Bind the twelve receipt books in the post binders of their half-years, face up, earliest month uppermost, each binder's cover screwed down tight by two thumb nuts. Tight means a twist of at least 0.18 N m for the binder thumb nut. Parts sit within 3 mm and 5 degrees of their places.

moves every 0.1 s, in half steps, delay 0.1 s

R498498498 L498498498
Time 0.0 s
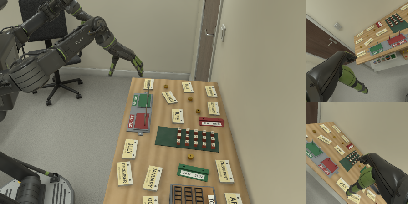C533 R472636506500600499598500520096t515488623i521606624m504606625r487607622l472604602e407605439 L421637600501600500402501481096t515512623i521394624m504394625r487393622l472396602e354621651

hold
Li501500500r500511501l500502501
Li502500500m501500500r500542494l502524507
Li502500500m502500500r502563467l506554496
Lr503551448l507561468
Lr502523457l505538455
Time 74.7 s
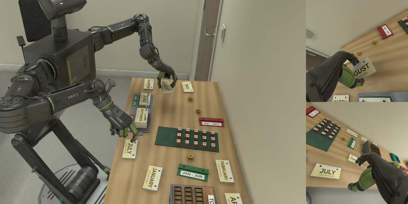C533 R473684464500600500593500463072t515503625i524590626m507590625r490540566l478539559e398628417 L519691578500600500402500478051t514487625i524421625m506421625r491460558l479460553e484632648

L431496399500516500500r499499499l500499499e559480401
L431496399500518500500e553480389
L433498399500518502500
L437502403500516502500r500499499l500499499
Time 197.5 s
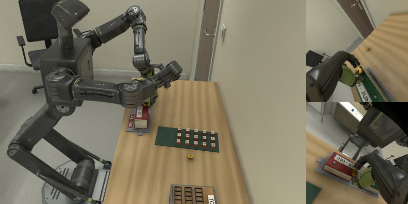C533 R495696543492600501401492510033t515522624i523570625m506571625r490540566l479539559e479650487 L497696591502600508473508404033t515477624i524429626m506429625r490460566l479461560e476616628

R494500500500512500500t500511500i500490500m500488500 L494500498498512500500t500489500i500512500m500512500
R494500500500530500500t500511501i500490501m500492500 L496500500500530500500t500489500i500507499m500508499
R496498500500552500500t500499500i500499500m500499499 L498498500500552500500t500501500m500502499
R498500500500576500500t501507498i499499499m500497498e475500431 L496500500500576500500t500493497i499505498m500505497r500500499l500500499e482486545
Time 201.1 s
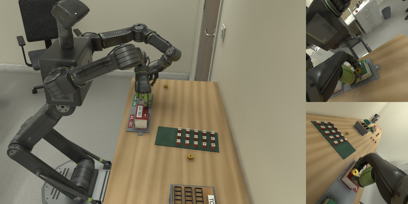C533 R494697543502600492519492402016t515529624i523562625m506560625r490543556l478542551e474620506 L497697592492600499600508502017t515470624i524439625m506437625r490457556l478458551e481645646

Rt502514496i499493498m500495498 L498496498t499487496i499506498m500507497
R500496496500496500500t500503499i500498499m500499499 L498496498502496500500t500497499i500501499m500502499
R500496496500476500500t500499500i500502500m500502500 L498496498502476500500t500502500i500498500m500499500
R498496498502450500500t500497500i500504500m500504500 L498496498502452500500t500504500i500497500m500497500e484496535
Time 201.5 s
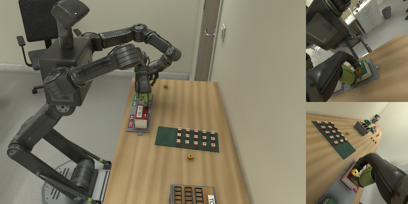C533 R494697543502600492522492403018t515528624i524562625m506560625r490543556l478542551e474619506 L497697592492600499600508505019t515471624i524438625m506436625r490457556l478458551e481645646

R496494498502424500500t500495500i500507500m500510500r500499501l500499501 L498494500502424500500t500506500i500493500m500494500r500500501l500500501
R496494498500404500500t500494500i500507500m500510500r500498504l501498503 L498492500500402500500t500506500i500491500m500493499r500500503l500501504e456496580
R498494498500394500500t500496500l501497504 L496494502500394500500t500503500r500501504l500501503e442496591
R498494498500392500500t500499500r500499506l501499505e471488407 L496496502500392500500i500497500m500498500r500502507l501502505
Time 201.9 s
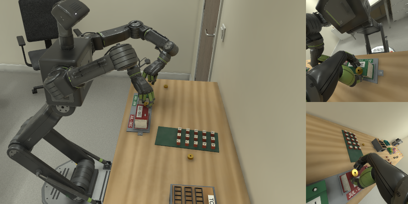C533 R495696543506600494573492432033t515522624i524570625m506570625r490541558l478540553e471616498 L497696592494600495579508560032t515477624i524430625m506429625r490457558l478459553e475644658

R498496498502392500500t500501500m501500500r500499505 L496498500500392500500l500500503
R498498498502394500500r500499504l500500502e460514384 L496496498500394500500i500501500m500501500r500500503l500500503e427488574
R498498496502402500500r500500502l500500502 L498496498500402500500r500500502l500500502
R498496496502412500500r500500502 L498498498500412498500r500500502e444470539
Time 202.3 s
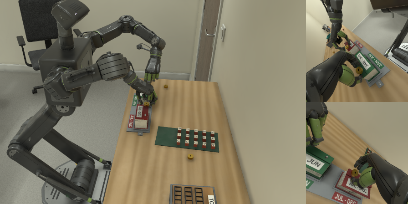C533 R495696544508600500600492503034t515522624i524571625m507571625r490540564l478539557e464616476 L497696592499600493514507599033t515477624i524429625m506429625r490459564l478460557e460642675

R500498498502422500500l500500502 L498498500500420498500e455458522
R502498498502432500500 L496496498498432500500r500501501l501500501
R502498498502440500500e470500467 L496498498498440500500
R502498498502442500500e473480487 L496498498500442500500e490480500
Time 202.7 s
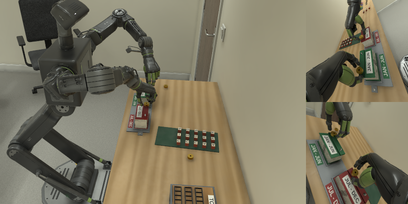C533 R495696543506600504583493555033t515522624i524571625m507571625r490540566l478539559e456620460 L497696592503600493460508591033t515477624i524429625m506429625r490460566l479460559e450635681

R500496498502446498500l501500500 L498498498500446500500l500501501e500498498
R502496500502454498500 L498498498500450500500e506514502
R502496500500458498500e501518488 L500498498500454500500e514522497
R502498500500458498500e511560469 L500498500500456500500e518522495
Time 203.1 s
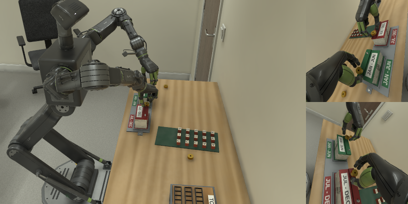C533 R495696544504600506557492582033t515522624i524571625m507571625r490540566l479539559e452616459 L497696592506600494429508570033t515477624i524429625m506429625r490460566l479461560e449634681

R500500500500454500500e516584465 L500498498500456500500e523520489
R498500500500444500500e523600473 L498498496502444500500
R498498500500432500500e529612485 L496496498502432500500
R498498498500422500500 L498496498500422500500
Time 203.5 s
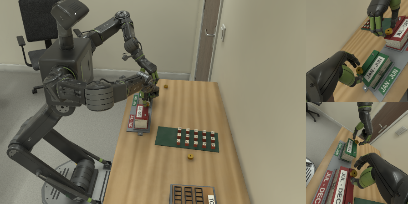C533 R495695544501600507523493597033t515522624i524571625m507571625r490540566l479539559e455632453 L497696592507600497408508538033t515477624i524429625m506429625r490460566l479461560e454637679

R498500500502410498500 L498498498500410500500
R496500504502398498500 L498498498502398500500
R496500502500392500500 L498498498502392500500e576470374
R496500502500392500500 L498500496502392502500e552444369
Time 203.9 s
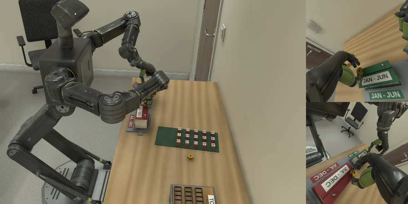C533 R495696544496600507456492590033t515522624i524571625m507571625r490540566l479539559e465648459 L497696592508600501404508472033t515477624i524429625m506429625r490460566l479461560e469632662

R496502502500392498500 L498500498502392502500e526426371
R494502500498394498500e545494600 L496500500504394500500e508428383
R496502500498410498500 L496500500502410500500e502454412
R498500500498434498500 L498500500500432500500e499476442
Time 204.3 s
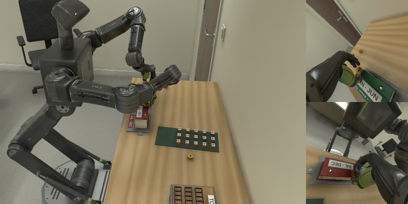C533 R494696544492600504406491533033t515522624i524571625m507571625r490540566l479539559e476650478 L497696591504600507451508413033t515477624i524429625m506429625r490460566l479461560e476619636

R498502500498464498500 L500500500500464500500
R498500500498486498500 L500498500500488500500
hold
hold
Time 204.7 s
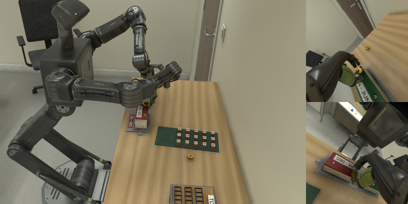C533 R494696544492600501401492510033t515522624i524571625m507571625r490540566l479539559e479649487 L497696591502600507473508404033t515477624i524429625m506429625r490460566l479461560e476616628

R498498500498506498500t500506500i500495500m500495500 L496500500500504500500t500495500i500505500m500505500
R498500500498512498500t500512500i500489500m500488500 L496500500500512500500t500489500i500511500m500511500
R498500498500530500500t500512500i500489500e493500474 L498500500500530500500i500511500m500511500
R498500498500552500500t500502499i500501500m499501500 L498498500500552500500t501499500i499500500m501500500
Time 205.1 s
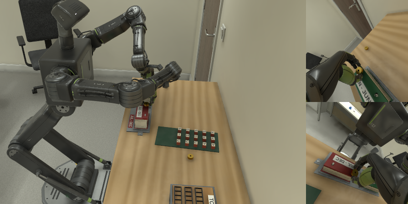C533 R494697544493600501402493517021t515528625i524564626m507563625r490540566l479539559e479649486 L497697591502600507466508406020t515471624i524436625m506436625r490460566l479461560e476616629

R498498498500576500500t501507497i499501499m499501498r500500498l500500498e475498431 L498498502500578500500t501493498i499501499m500499499r500499498l500499498e480486545
R500500500500596500500t503515494i499497497m499496496r500500497 L498500502500596500500t501485495i499505497m500503497r500500497l501500497
R500496500502606500500t503518494i499493498m500494497l500500497e449492404 L496500504500604500500t501481493i499508497m499508496r500500497l501500497e466496592
R498496500502608500500t503518494i499490497m500492497r500500497 L496498504498606500500t500483494r500500497l501499497
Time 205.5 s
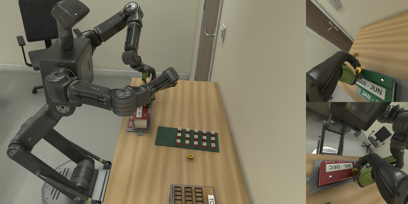C533 R495697543495600504428493570017t514532623i524565625m506563624r490540563l479539558e473649472 L497697591506600505419508441018t516469624i523437624m506436624r490460564l479461558e472614638

R498494500502606500500m500493498r500500497l501501498e438476417 L498498506498606500500t499482494i499508498m500510497r500500497l501500497e444520623
R498494502502604500500t503516495i498489497r500500497l501501498 L498498506498604500500r500500497l500500498
R498494502502590498500t503517495m500493498r500500497l501501498e450452454 L498498504498592498500r500500497l500500498e435534603
R498494502500576498500m500492497l500500498e463438478 L500498504498576498500l500500498
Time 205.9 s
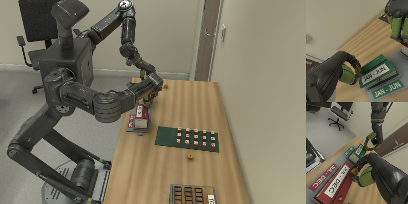C533 R495697543500600507497493600016t514532623i524564625m506562624r490540560l479540555e461644455 L497697591507600499401507513017t517469623i524438625m506436625r491460560l479461554e461617662

R498494500500568500500t504515495i499492498m500495498r500501497l500500498 L500498504498568500500r500499497l500499498
R498494500502558500500t503513497i499493499m500496499l500500498e480434507 L500498504498560500500
R496494500502548500500i499493498 L500498502498550500500e473488515
R496494502500544502500r499501499l500501499e494472506 L500498502500544500500t498483494r499499499l500499499
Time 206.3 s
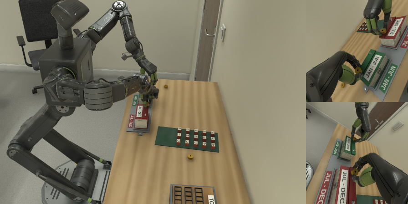C533 R495697543504600506542493590017t514531624i524564625m506562624r491541557l479540552e454631452 L497697592507600496419508558017t517469623i524438625m506436625r491459557l479460552e451622675

R496496502500544502500t504514496m499495498e504508500 L500498502500542500500t498484495i499507498m500509496
R498498502500544500500t504517494i499492497m499494497r499501499l500501499e510526496 L502498502500542500500r499499499l500499499e494496502
R498498502500544500500t505519493i498491497m499493497r500502499e514532499 L504498502500542500500t498485495i499506498r500498499e503528516
R498498502500546500500t505520493m500493497 L502498502498544500500t498483494i499506498e507560528
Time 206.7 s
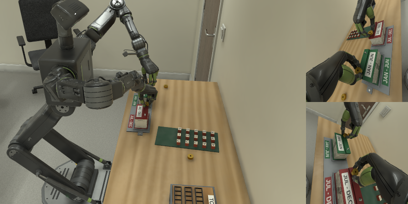C533 R495697543505600505568493573016t513531624i524564625m506562624r490542556l478542551e454630453 L497697592505600494441507580017t516469624i524438625m507437625r490458556l478458551e448618675

R498496502500546500500e521514515 L500498502498546500500t498482494i499507498e511572527
R498496502500546500500i499490497 L500498502500546500500e515574521
R498498502500550500500 L500500500500550500500m499510496e521570511
R498498500498570500500 L500500500500568500500e534576498
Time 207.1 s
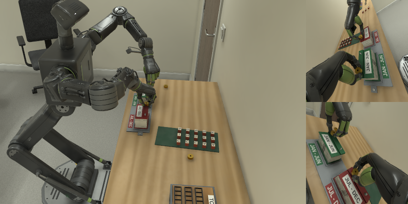C533 R495697543507600504588492546016t514532624i524564625m506561624r490543556l478542551e458633455 L497697592502600493470507595017t515469624i524439625m507436625r490457556l478458551e450631680

R500498500498588500500 L500498500500588500500
R500498502498600500500e561480609 L500500500498600500500
R500498500498606500500 L500498498498606500500
R498498500498610500500e544482622 L500498498500608500500
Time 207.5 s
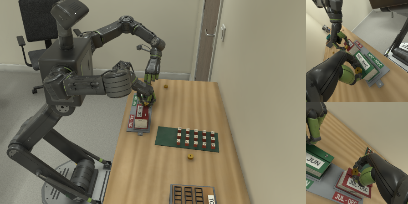C533 R495697543508600499598492484016t513532624i524564625m506562624r490543556l478542551e469630471 L497697592498600492533508594017t515469624i524439625m506437625r490457556l478458551e460643675

R498498498498610500500e528478615 L500498496500610500500
R498498498498610500500e513468605 L498498496502610500500
R498498496498608500500e501462596 L498498494502606500500e557496405
R498498496498592500500e494464576 L498498494502590500500
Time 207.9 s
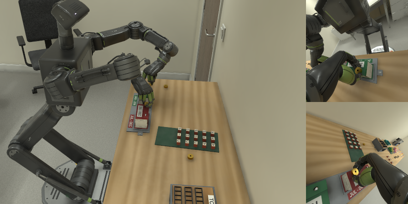C533 R494697544505600494558492419016t514532624i524564625m506561624r490543556l478542551e475625495 L497697592494600496590508543017t515469624i524439625m506437625r490457556l478458551e474645658

R498498496498572502500e489470559 L498498494502570500500
R498496496498542502500 L498498496502542500500
hold
R496498494
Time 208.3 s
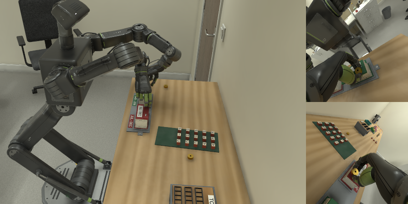C533 R495697544502600492519492402016t514532624i524564625m506561624r490543556l478542551e473619507 L497697592492600498600508502017t515469624i524439625m506437625r490457556l478458551e481645646

R496498494500502502500t506519493
Rt505515495i498492498m500495498 Lt499485495i499505498m500508497
Rt501506498i499497499m500498499 L496496498t500494498i499502499m500503499
R496496496498498502500t499499500i500501500m500501500 L496496498502498500500t500501500i500499500m500499500
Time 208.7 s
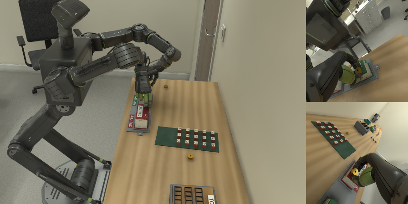C533 R494697544502600492519492402017t515531624i524564625m506561624r490543556l478542551e473619507 L497697592492600499600508502017t515469624i524439625m506436625r490457556l478458551e481645646

R496496496498478502500t499498500i501503500m500504500 L498496498502478500500t500503500i500497500m500497500e495494512
R496496496500454502500t500497500i501505500m500506500 L498496498502454500500t500504500i500495500m500495500
R498494496500426500500t501495500i500505500m500508501r500499502l500499501e486476465 L498494500502426500500t499506500i500493500m500494500r500501502l500500502
R496494496500404500500t501495500r500498506l501498505 L498494502502404500500i500493500r500502506l500501504
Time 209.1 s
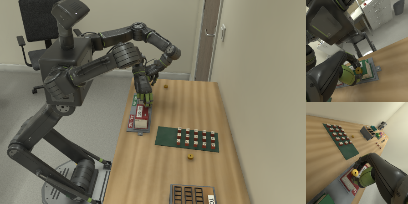C533 R495696543504600493541492409026t514526624i524568625m506566624r490543556l478542551e473617505 L497697591493600498597508525025t515473624i524434625m506432625r490457556l478458551e479644649

R496494498500394502500t501496500i499502500r500498504l500499504 L496494502500394500500i500496501r500502504l501502506e442496591
R496496498500394502500t501499500r500497504l500499503e474490409 L496496502500392500500r500503504l500501504
R498496498500394500500r500498504l501498503 L498496500500392500500r500502504l500500503
R498496498502394500500e462510384 L498496500500392498500l500500502
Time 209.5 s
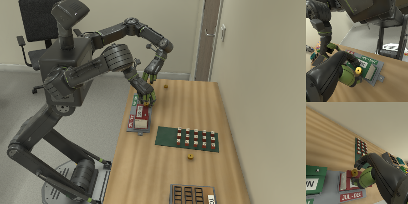C533 R495696543507600496593492463033t515522624i523570625m506570625r490540561l478540555e468613490 L497696592496600494552507585034t515477624i524429625m506429625r490460562l478460557e468643667

R500498496502400500500l501499502 L498498500500402498500
R500498496502410500500r500501501l500500501e457524400 L496498498500412498500r500499501e442470541
R500498498502420500500r500501501 L496498498500420500500r500499501l501501501
R500496498502432500500r500501501l500501501 L498496498500430500500r500499501e467456512
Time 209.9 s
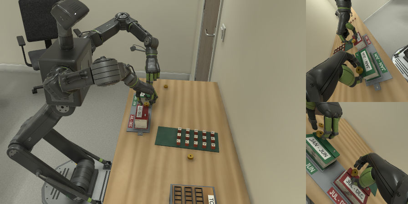C533 R495696543507600502594493533033t515522624i523570625m506570625r490539564l479538558e459617467 L497696592502600493485507599034t515478624i524429626m506429625r490460565l478460558e454640679

R502498498502440500500r500501502 L498498498500438500500r500500501
R502498498502442500500l500501501e475486485 L496498498500442500500r500500501e488474501
R500498498502448500500 L496498498500446500500e496500504
R502496500502454498500 L498498500500452500500e504514502
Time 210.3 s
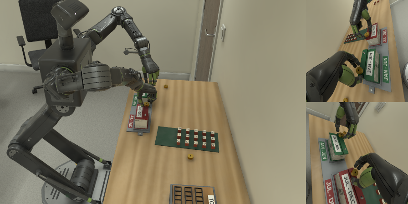C533 R495696543505600505570493571033t515522624i523570625m506570625r490541566l479539559e453617459 L497696592505600494443507582034t515478624i524429626m506429625r490460566l479461559e449632681

R502496502500460498500 L500498500500456500500e510518500
R504496500500460498500e509540478 L500498498500458500500e516520497
R500498500500460498500e516580459 L498496496500460500500e520520493
R498500498500454500500e520600459 L498498496500454500500
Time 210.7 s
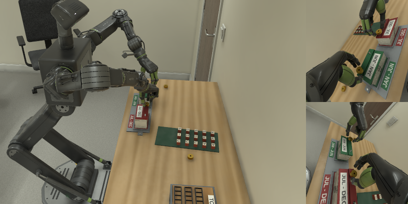C533 R495695544504600506546493589033t515522624i523570625m506570625r490541566l479539559e452617458 L497696592506600495420508560034t515478624i524429626m506429625r490460566l479461559e450636681

R498500498500440500500e527610475 L498498498500440500500
R498498498500428500500e532604492 L498496498500428498500
R498500500500416500500 L498498498502416500500
R498498502502404500500 L498498498502404500500
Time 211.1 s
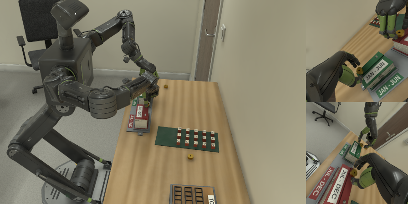C533 R495696543500600507502493600033t515522624i523570625m506570625r490541566l479539559e458639453 L497696592508600498402508518034t515478624i524429626m506429625r490460566l479461559e458634674

R498500502502394500500e562532571 L498500498502394500500
R496500502500392498500 L498500496502392500500e566464373
R494500502500392498500 L496500496502392502500e538434370
R494502502498390498500 L496500500502390500500e516426377
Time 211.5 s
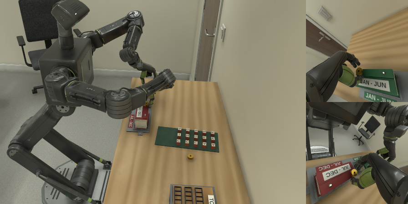C533 R495696544495600506432492573033t515522624i523570625m506570625r490541566l479539559e469647466 L497696591507600504417508445034t515478624i524429626m506429625r490460566l479461559e474629651

R494502500498402498500 L498498500502400500500e501438396
R496502500498422498500 L498500500500420500500
R498502500498448500500 L498500500500448500500e506496466
R500500500498476500500 L498500500500478500500
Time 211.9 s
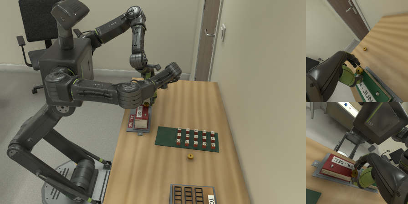C533 R494696544492600502402492517033t515522624i523570625m506570625r490541566l479539559e478649484 L497697591503600507467508406034t515478624i524429626m506429625r490460566l479461559e476617631

hold
L498498500500500500500
R496498500
R496498500498502498500t500512500i500489500m500489500 L498498500500502500500t500489501i500513500m500511501
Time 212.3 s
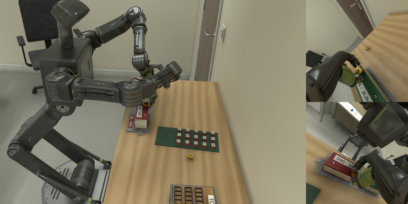C533 R494696544492600501401492511033t515522624i523570625m506570625r490541566l479539559e479649487 L497697591502600507473508404034t515478624i524429626m506429625r490460566l479461559e477617629

R498500500498506498500 L498500500500506500500
R498500500500520498500t500508500i500492500m500493500 L498500500500520500500t500489500i500507500m500511500
R498500500500540500500t501503498i500503499m500502499r500500499 L498500500500540500500t501498499i499503499m500502499
R498500500500564500500t502511496i499499498m500498497r500500497l500500498e481502445 L498500500500564500500t501490497i498507498m500504498r500500499l500500499
